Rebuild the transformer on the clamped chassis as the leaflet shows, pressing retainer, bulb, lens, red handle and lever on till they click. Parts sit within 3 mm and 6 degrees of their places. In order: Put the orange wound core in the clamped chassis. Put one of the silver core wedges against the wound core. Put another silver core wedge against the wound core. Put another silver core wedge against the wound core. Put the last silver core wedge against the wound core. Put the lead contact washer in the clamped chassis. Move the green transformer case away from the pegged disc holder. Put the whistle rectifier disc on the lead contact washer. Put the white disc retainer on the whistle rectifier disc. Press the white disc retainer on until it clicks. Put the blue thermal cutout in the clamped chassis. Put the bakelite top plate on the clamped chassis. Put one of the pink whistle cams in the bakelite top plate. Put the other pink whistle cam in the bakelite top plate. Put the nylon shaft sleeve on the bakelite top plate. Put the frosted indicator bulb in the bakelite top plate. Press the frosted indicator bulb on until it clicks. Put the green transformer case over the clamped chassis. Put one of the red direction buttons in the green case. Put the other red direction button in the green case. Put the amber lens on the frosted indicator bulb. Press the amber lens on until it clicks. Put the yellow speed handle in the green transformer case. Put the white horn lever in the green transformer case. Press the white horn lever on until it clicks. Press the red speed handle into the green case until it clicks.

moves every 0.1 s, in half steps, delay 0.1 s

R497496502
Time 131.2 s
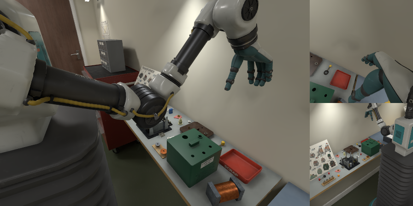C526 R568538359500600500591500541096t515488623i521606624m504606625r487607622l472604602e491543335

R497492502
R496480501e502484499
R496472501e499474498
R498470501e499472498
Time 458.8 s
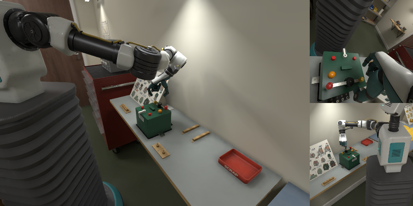C526 R501581440497600495400497509040t515509615i515584617m506543574r490540566l479539559e489521376

R416456513482500498500
R409456513482500498500
R409456513482500498500
R416460513483500500500
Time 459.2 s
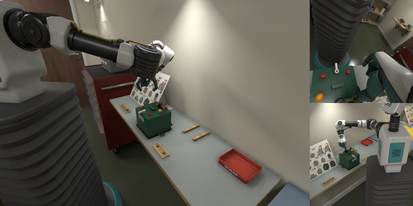C526 R482572443498598481400500509040t515509615i515584617m506543574r490540566l479539559e489521376

R436468511487500502500
R459478507491500501500
R480488502
hold
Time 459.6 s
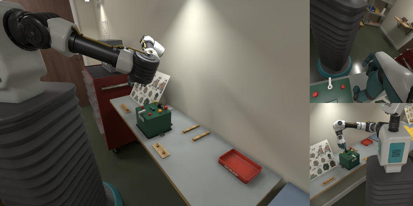C526 R473567444498597475400500509040t515509615i515584617m506543574r490540566l479539559e488526379

R497498500
hold
hold
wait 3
R497496502
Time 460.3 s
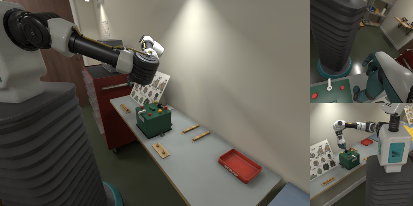C526 R472567444498597475400500509040t515509615i515584617m506543574r490540566l479539559e487527380

hold
hold
hold
hold
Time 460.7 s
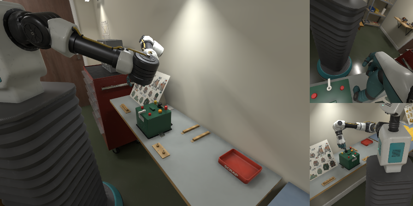C526 R472567444498597475400500509040t515509615i515584617m506543574r490540566l479539559e487527380

hold
hold
hold
hold
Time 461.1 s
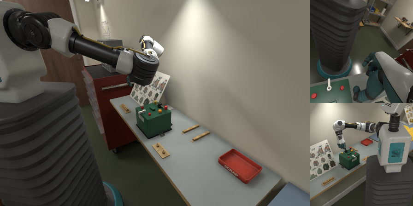C526 R472567444498597475400500509040t515509615i515584617m506543574r490540566l479539559e487527380

hold
hold
hold
hold
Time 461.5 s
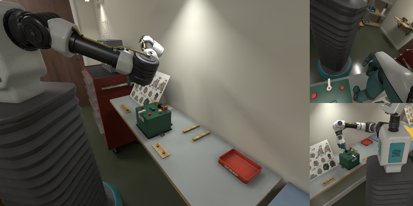C526 R472567444498597475400500509040t515509615i515584617m506543574r490540566l479539559e487527380

done
